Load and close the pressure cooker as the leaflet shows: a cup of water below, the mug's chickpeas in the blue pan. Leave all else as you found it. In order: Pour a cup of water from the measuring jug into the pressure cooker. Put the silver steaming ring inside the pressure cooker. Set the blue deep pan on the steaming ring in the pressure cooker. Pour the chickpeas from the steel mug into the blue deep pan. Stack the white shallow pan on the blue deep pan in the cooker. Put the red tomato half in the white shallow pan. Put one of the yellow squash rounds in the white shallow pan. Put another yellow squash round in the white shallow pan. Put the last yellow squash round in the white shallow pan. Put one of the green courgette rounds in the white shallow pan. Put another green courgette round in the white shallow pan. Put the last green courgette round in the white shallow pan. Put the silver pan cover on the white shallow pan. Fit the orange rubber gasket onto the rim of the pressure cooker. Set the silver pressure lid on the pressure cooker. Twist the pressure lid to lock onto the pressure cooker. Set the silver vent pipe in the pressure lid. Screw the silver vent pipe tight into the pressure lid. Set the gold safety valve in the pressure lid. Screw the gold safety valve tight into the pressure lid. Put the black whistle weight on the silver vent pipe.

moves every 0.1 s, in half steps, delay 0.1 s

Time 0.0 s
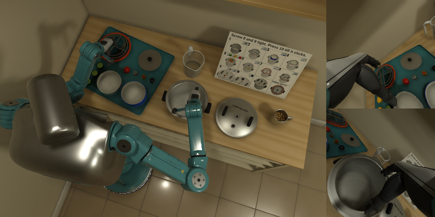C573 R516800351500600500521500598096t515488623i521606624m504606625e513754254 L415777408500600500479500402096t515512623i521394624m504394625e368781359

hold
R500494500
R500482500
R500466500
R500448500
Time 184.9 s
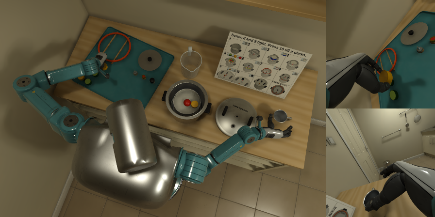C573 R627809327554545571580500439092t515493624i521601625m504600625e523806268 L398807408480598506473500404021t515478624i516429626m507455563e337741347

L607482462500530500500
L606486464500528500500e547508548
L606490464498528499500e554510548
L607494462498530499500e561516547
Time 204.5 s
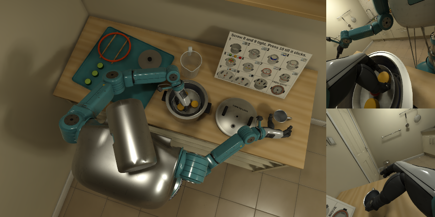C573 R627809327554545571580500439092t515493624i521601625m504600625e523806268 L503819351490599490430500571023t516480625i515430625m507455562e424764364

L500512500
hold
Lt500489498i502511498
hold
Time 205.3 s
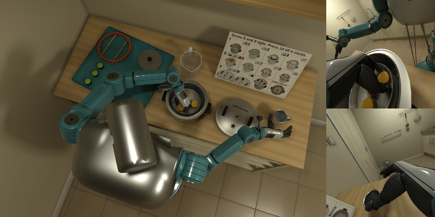C573 R627809327554545571580500439092t515493624i521601625m504600625e523806268 L503821351490599490430500571024t516481625i515429626m507455562e424766363

Lt501502500i500498500
Lt500502500i500497500
Lt500503500i500497500
Lt500501500i500497500m500501503
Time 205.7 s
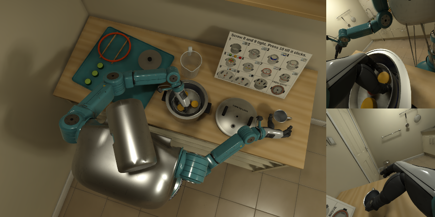C573 R627809327554545571580500439092t515493624i521601625m504600625e523806268 L503821351490599490430500571028t516483625i515426626m507455562e424766363

Lt499499500m500502507
Lm500501509
Lm500501507
Lm499500505
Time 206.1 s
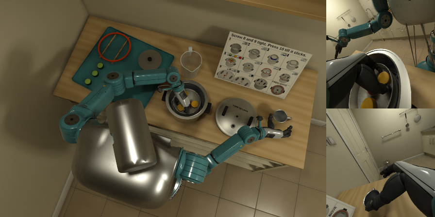C573 R627809327554545571580500439092t515493624i521601625m504600625e523806268 L503821351490599490430500571027t515483625i515425626m507457571e424766363

hold
hold
L500488500t500499500m500499501
L500472500
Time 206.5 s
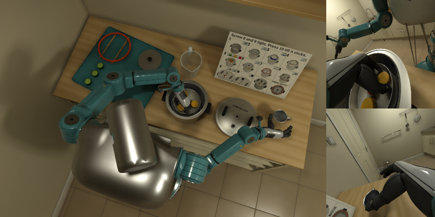C573 R627809327554545571580500439092t515493624i521601625m504600625e523806268 L503821351490599490430500571027t515482625i515424626m506457574e424765363

L500448500
L498428504e493462521
L483416515502494501500
L460422529504488500500
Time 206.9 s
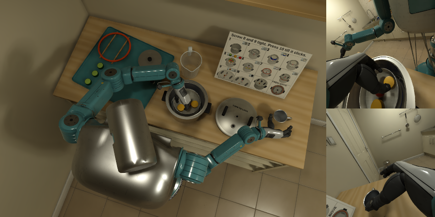C573 R627809327554545571580500439092t515493624i521601625m504600625e523806268 L503809351490599490430500571027t515482625i515424626m506456574e423761366

L432452543504482500500
L412486555507476499500
L404504560507474499500
L402506559507474499500
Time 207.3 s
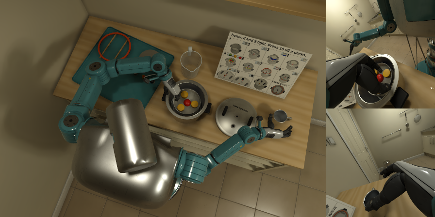C573 R627809327554545571580500439092t515493624i521601625m504600625e523806268 L488801361492600494420497560027t515482625i515424626m506456574e407756372

L403504557507474499500e390490500
L403504557507474499500
L402504559506472500500
L402504559508472501500
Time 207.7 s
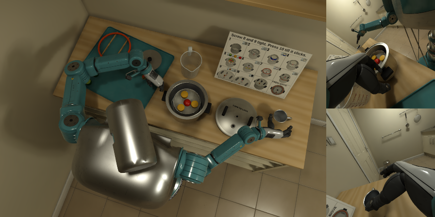C573 R627809327554545571580500439092t515493624i521601625m504600625e523806268 L467802374495600498410496543027t515482625i515424626m506456574e383755372

L405502558509474499500
L405502558507474499500
L404502560507474499500
L404504560509474499500e427476463
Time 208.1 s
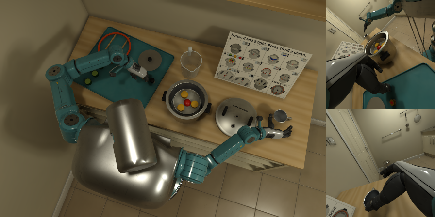C573 R627809327554545571580500439092t515493624i521601625m504600625e523806268 L444802388495600503402495521027t515482625i515424626m506456574e359752364

L405508558509474499500
L405512558509474499500
L405518558507474499500
L405524558507474499500
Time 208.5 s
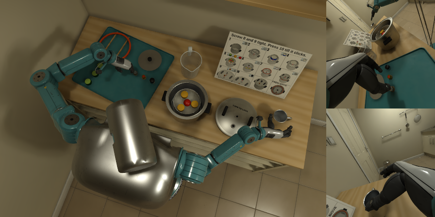C573 R627809327554545571580500439092t515493624i521601625m504600625e523806268 L426804399495600508400495504027t515482625i515424626m506456574e349749358

L407530557509474499500
L408534555509474499500
L410538556509474499500
L410542556509476499500
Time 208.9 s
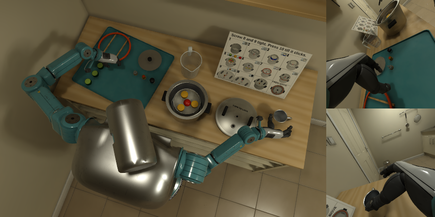C573 R627809327554545571580500439092t515493624i521601625m504600625e523806268 L407811411494599512401496485027t515482625i515424626m506456574e342748351

L411544554507476499500
L414546551507476499500
L422544548506478500500e503508499
L433538542506480500500
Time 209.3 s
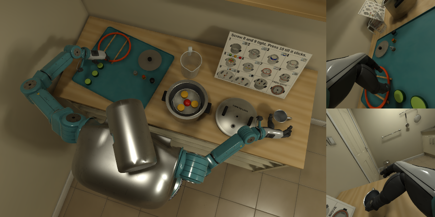C573 R627809327554545571580500439092t515493624i521601625m504600625e523806268 L388820422493598516405499468027t515482625i515424626m506456574e340750348

L453524530506486500500
L472518516504492502500
L488508508502496501500
hold
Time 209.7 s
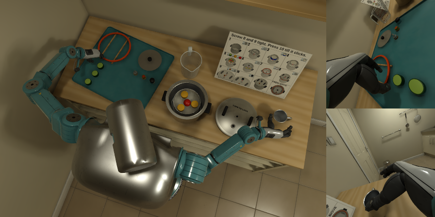C573 R627809327554545571580500439092t515493624i521601625m504600625e523806268 L379825428491598519409500459027t515482625i515424626m506456574e341752348

L500500500
hold
hold
L500508500t500504500i500496500
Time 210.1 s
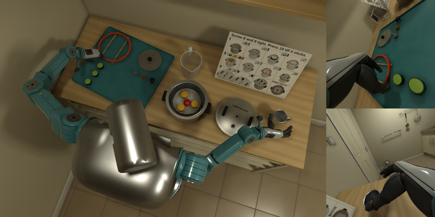C573 R627809327554545571580500439092t515493624i521601625m504600625e523806268 L379825428491598519409500459027t515482625i515424626m506456574e341752348

L500520500t500506500i500495500
L501536498
L500550500
L500556500
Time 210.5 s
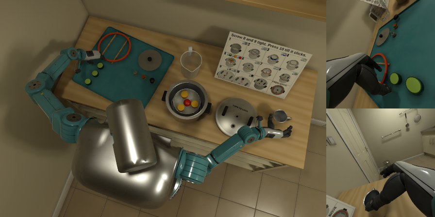C573 R627809327554545571580500439092t515493624i521601625m504600625e523806268 L379831428491598519409500459034t515487625i515420626m506456574e342754349

L500552500
L501540498
L500526500
L500512500
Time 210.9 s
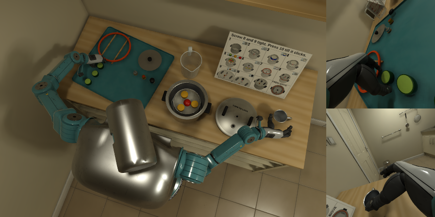C573 R627809327554545571580500439092t515493624i521601625m504600625e523806268 L379841428491598519409500459035t515487625i515419626m506456574e346760350

L500504500
hold
hold
Lt500493500i500505500
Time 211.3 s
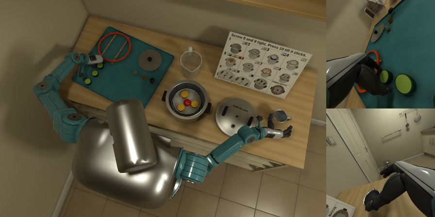C573 R627809327554545571580500439092t515493624i521601625m504600625e523806268 L379842428491598519409500459035t515487625i515419626m506456574e347761350

hold
Li500506500
Lt500495500i500507500
Lt500495500i500507500
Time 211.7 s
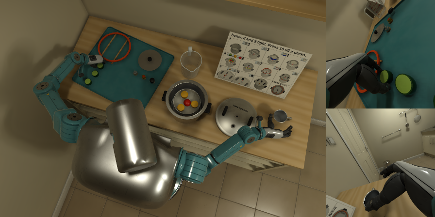C573 R627809327554545571580500439092t515493624i521601625m504600625e523806268 L379842428491598519409500459026t515481625i515425626m506456574e347761350

Li500508500
Lt500499499i500504499
Lt500495498i501507498m500500499
Lt500490498i501510498m500500497
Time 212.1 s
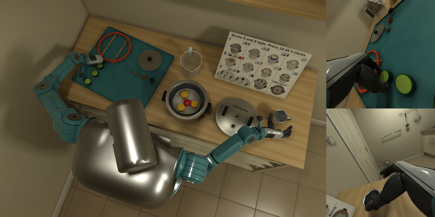C573 R627809327554545571580500439092t515493624i521601625m504600625e523806268 L379842428491598519409500459022t515480624i515430626m506456574e347761350

Lt501488498i502511498
Li501510498m500500497
Lt501489498i501511497m500500497
Lt501489498m500500497
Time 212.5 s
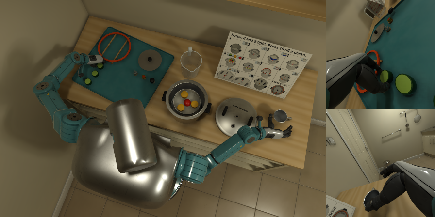C573 R627809327554545571580500439092t515493624i521601625m504600625e523806268 L379842428491598519409500459020t515478624i515431626m506456571e347761350

Lm500500497
hold
Lm500500497
L500494500
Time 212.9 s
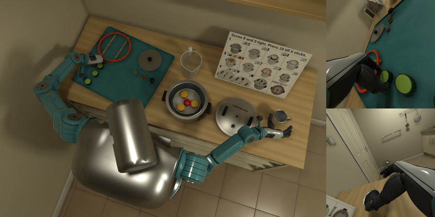C573 R627809327554545571580500439092t515493624i521601625m504600625e523806268 L379842428491598519409500459020t515478624i515431625m506456567e347761350

L500482500m500500497
L500460500
L500436500
L508416497500502500500m500499498e471450492
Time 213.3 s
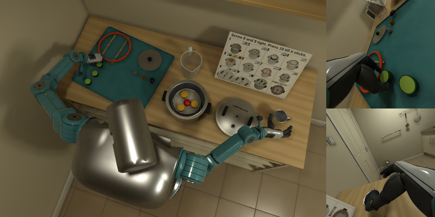C573 R627809327554545571580500439092t515493624i521601625m504600625e523806268 L379836428491598519409500459020t515478624i515431625m506456564e345759350

L522404489500506500500e471446492
L543408481500510500500e477454493
L566422471498516499500
L582434465498520499500
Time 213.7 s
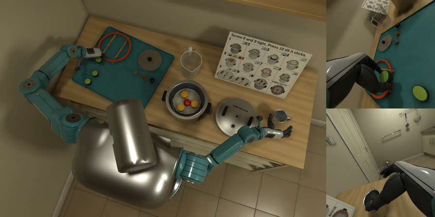C573 R627809327554545571580500439092t515493624i521601625m504600625e523806268 L385817425492598520407500464020t515478624i515431625m506455562e339749348

L588442461500522500500
L590448459501524498500
L592450460499524497500
L595454459498524499500
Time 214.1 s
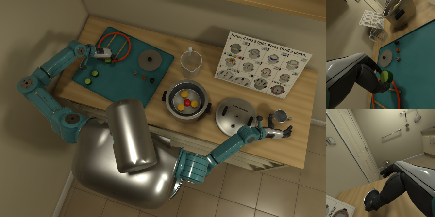C573 R627809327554545571580500439092t515493624i521601625m504600625e523806268 L406803416496598521402500482020t515478624i515431625m506455562e340746350

L597458460500524500500
L597464458500524500500e530500532
L598470456498524499500
L598476456498526499500
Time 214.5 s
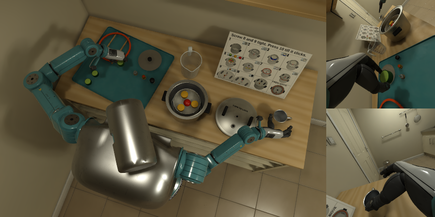C573 R627809327554545571580500439092t515493624i521601625m504600625e523806268 L425796408499598521400500497020t515478624i515431625m506455562e344746354

L600480457500526500500
L603486456500526500500
L603494454501526498500
L603500454499526497500e571510538
